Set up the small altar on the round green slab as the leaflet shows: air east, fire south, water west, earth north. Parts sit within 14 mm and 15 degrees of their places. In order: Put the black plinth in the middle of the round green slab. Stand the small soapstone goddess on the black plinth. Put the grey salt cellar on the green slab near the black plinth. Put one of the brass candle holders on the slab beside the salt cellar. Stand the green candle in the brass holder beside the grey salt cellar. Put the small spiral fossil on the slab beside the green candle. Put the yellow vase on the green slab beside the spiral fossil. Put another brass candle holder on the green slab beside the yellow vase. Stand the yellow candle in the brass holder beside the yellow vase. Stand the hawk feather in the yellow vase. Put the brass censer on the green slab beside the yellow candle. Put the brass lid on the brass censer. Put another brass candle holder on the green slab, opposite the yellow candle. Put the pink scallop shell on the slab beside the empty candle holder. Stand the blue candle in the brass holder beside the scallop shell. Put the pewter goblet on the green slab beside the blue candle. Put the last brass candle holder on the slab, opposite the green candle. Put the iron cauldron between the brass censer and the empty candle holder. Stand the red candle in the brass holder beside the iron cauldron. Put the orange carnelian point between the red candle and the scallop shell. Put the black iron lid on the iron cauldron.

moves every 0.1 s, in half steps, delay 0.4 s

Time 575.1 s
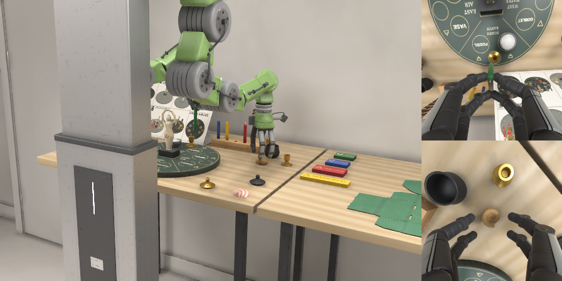C515 R547629680500600500523500403058t518463646i518537646m482536646r482464646e506566614 L486597725501600501420500561006t518509646i518486646m482495645r482505645e436560673

R499498498
L498498496
hold
hold
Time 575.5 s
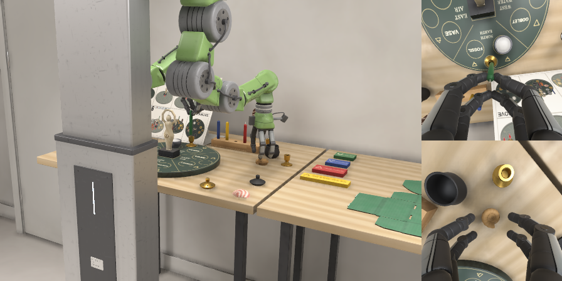C515 R547629680500600500523500403058t518463646i518537646m482536646r482464646e506566614 L483601724500600501423500564006t518509646i518486646m482495645r482505645e433564671

hold
hold
L504498498
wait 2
L499502498
L499506498
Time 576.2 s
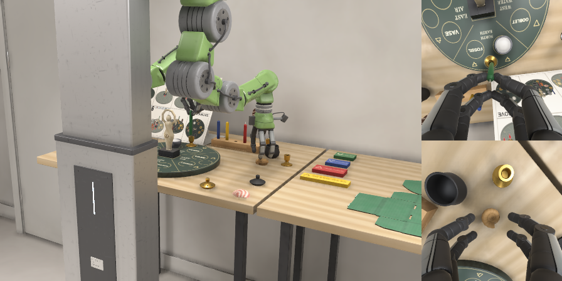C515 R547629680500600500523500403058t518463646i518537646m482536646r482464646e506566614 L483601724500600501423500564006t518509646i518486646m482495645r482505645e433564671

L499510498e501500502
L499510498e500500500
L499510498e498502501
L499512498e498504501
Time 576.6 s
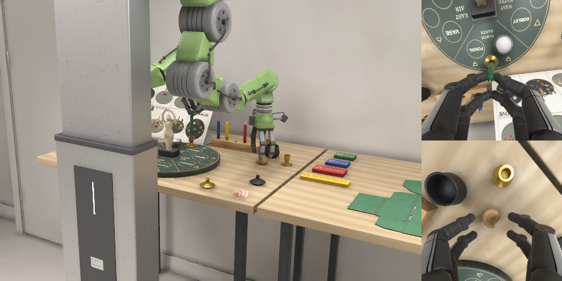C515 R547629680500600500523500403058t518463646i518537646m482536646r482464646e506566614 L484601724500600501423500564006t518509646i518486646m482495645r482505645e434564671

L497510499e498504501
L497510499e498504501
L497510499e500504500
L498510496e500504500
